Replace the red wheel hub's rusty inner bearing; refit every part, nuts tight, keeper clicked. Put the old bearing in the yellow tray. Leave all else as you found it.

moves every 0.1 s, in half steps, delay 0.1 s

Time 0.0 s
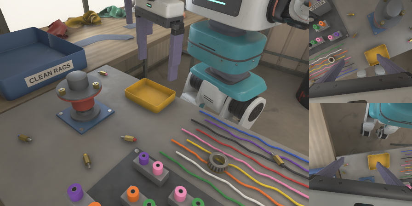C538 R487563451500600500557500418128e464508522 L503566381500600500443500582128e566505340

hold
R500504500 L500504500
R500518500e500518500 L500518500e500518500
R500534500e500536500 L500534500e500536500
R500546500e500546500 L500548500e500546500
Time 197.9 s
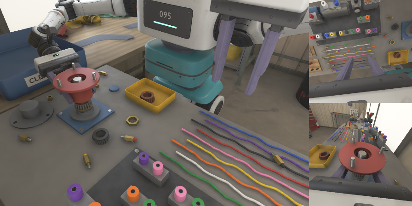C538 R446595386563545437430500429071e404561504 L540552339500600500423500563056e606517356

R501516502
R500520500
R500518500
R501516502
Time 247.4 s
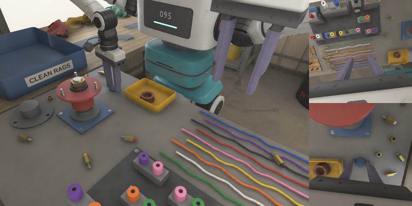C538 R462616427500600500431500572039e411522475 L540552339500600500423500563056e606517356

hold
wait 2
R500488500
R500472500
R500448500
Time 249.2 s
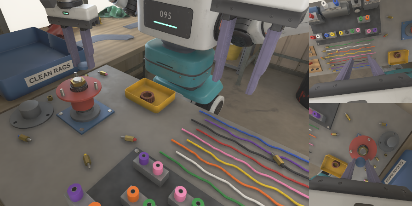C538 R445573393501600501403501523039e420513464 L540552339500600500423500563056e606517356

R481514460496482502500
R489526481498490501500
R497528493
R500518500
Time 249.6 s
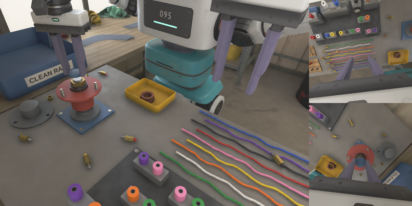C538 R444578389501600500401501516039e420516460 L540552339500600500423500563056e606517356

R500506500
hold
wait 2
R501500502501500502500
R503504501
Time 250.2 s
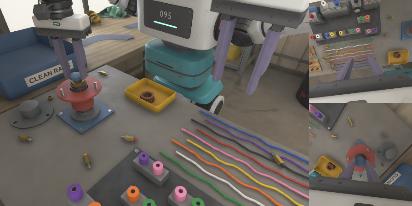C538 R444579389500600500401500517039e420517460 L540552340500600500423500563056e606517356

R503508501
R500512500
R498514501
R500514500
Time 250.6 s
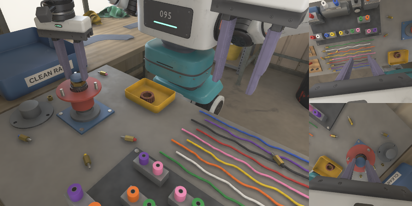C538 R444581389500600500401500517039e420517460 L540552340500600500423500563056e606517356

R500516500
R500522500
R500528500
R500532500
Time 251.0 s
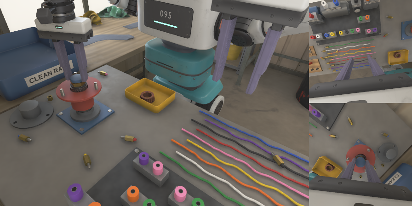C538 R444581389500600500401500517039e420517460 L540552340500600500423500563056e606517356

hold
R500534500502500499500
hold
hold
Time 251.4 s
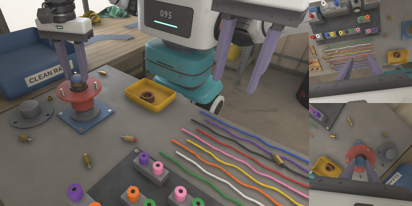C538 R444581389499600499401499517039e419517460 L540552340500600500423500563056e606517356

hold
R500536500
R500538500
R498538501
hold
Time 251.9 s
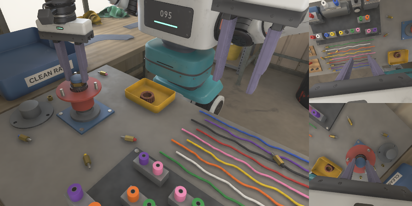C538 R444582389499600499401500517039e419518460 L540552340500600500423500563056e606517356

hold
R500518500
R501504502502500499511
R500500500502500499500
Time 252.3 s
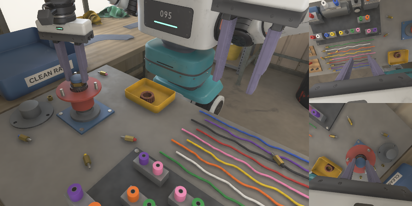C538 R444581389499600500401500517039e419518460 L540552340500600500423500563056e606517356

hold
hold
R500500500
hold
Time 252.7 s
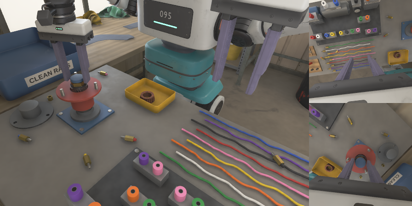C538 R444581389500600500401500517050e419518460 L540552339500600500423500563056e606517356

hold
R500492500
R500482500
R500478500
R500480500
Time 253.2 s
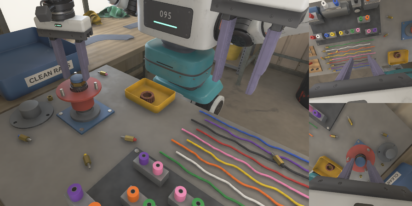C538 R444578389500600500401500517050e420517460 L540552340500600500423500563056e606517356

R500488500
hold
hold
R500500500500500500462
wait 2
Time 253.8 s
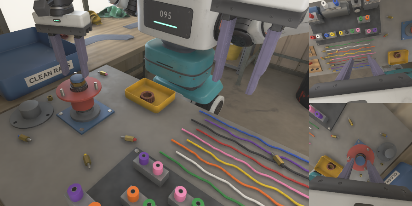C538 R444577389500600500401500517050e420516460 L540552339500600500423500563056e606517356

hold
hold
hold
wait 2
R500508500
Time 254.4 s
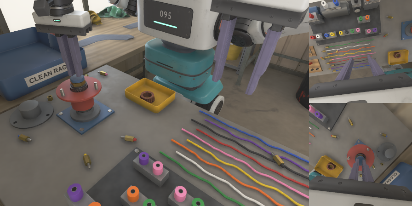C538 R444577389500600500401500517012e420516460 L540552339500600500423500563056e606517356

R500514500
R500518500
R500518500
R500520500
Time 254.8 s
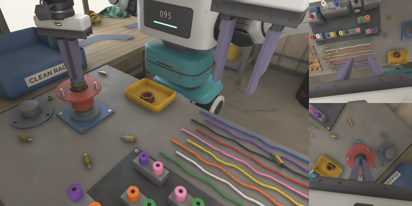C538 R444579389500600500401500517012e420517460 L540552340500600500423500563056e606517356

R500528500
R500534500
R500540500
hold
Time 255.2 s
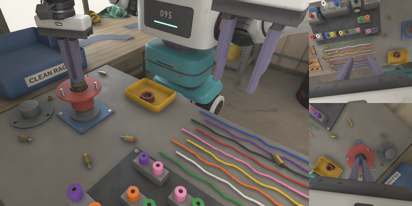C538 R444579389499600499401499517012e419517460 L540552340500600500423500563056e606517356

hold
R500532500504500498540
R500522500504500498540
R502508499502500499540
R502494499500500500540
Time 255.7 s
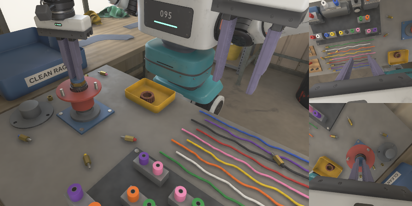C538 R444579389500600500401500517012e420517460 L540552340500600500423500563056e606517356

R502484499500500500540
R500480500500500500522
R500488500
hold
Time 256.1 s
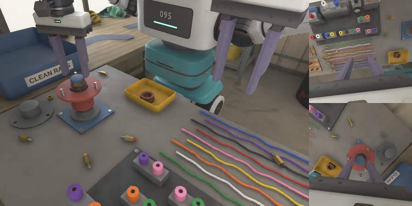C538 R444576389499600500401499517052e420516460 L540552340500600500423500563056e606517356

hold
hold
R500500500
hold
hold
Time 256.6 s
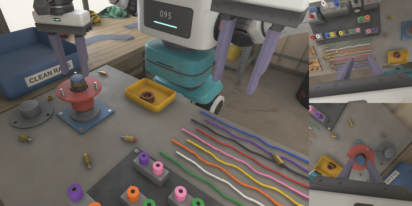C538 R444576389499600500401499517055e420516460 L540552339500600500423500563056e606517356

hold
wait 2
R487500499500504500521
R469502498500510500500
R445506498500518500500e492502512
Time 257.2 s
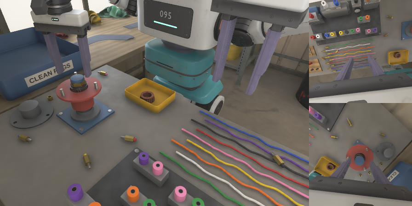C538 R441576389499600500402499521076e420516460 L540552339500600500423500563056e606517356

R424506496500524500500
R408506494500528500500
R399510493500532500500
R397516494500532500500
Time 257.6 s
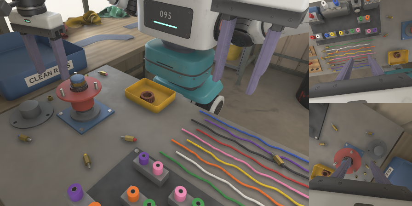C538 R422578388500600500409500541076e418519462 L540552340500600500423500563056e606517356

R400524495500530500500
R413544494500528500500
R428566494499524503500
R451580497499516503500
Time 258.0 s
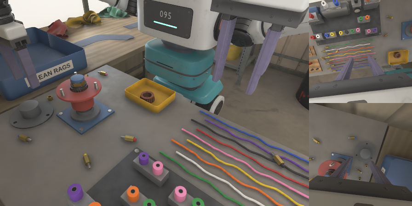C538 R403587387501600500419500559076e416525461 L540552339500600500423500563056e606517356

R473582498
R490564498
R497542499
R500518500500502500500
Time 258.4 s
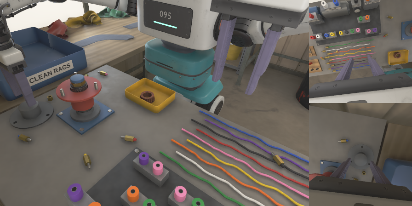C538 R399601387500600500421500561076e413532461 L540552339500600500423500563056e606517356

R501506502500502500500
hold
hold
hold
R500510500500496500500
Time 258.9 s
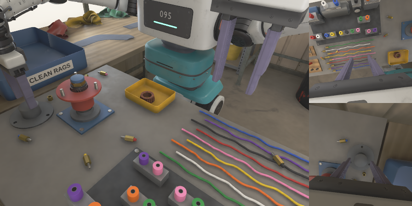C538 R399602387500600500421500562076e413532461 L540552339500600500423500563056e606517356

R500522500500494500500
R500536500
R500542500500498500500
R500536500
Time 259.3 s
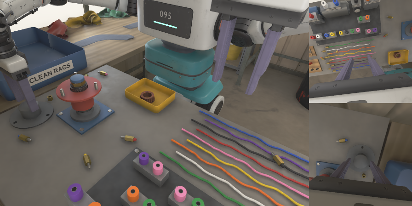C538 R399607387500600500420500560076e412535461 L540552340500600500423500563056e606517356

R500524500
R500514500
hold
hold
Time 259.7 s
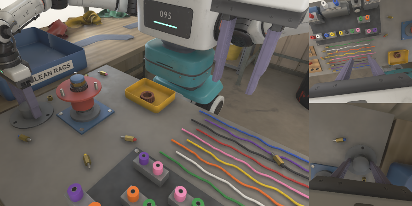C538 R399612387500600500420500559076e412537461 L540552339500600500423500563056e606517356

R500500500498500501460
R500500500498500501460
R500498500500500500460
hold
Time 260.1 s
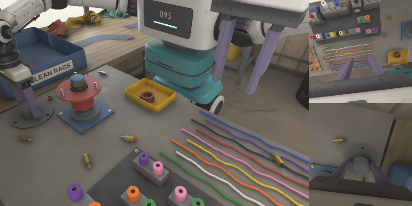C538 R399612387500600500420500559075e412537461 L540552340500600500423500563056e606517356

R500500500500500500460
R500500500500500500460
R500500500500500500490
R500500500500500500490
R500500500500500500490
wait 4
R500488500e503488497
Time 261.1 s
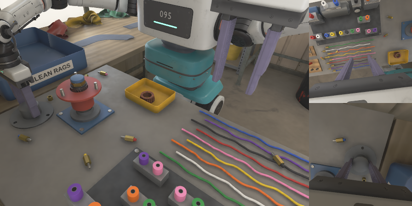C538 R399612387500600500419500559060e412537461 L540552339500600500423500563056e606517356

R500474500
R499446498
R502424499
R502402499
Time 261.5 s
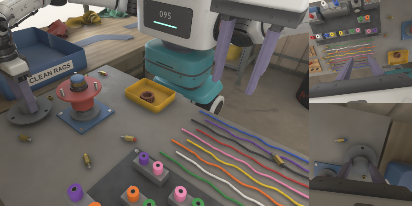C538 R399603387500600500420500559060e413532461 L540552339500600500423500563056e606517356

R504396500
R515398500
R533406501
R555418502
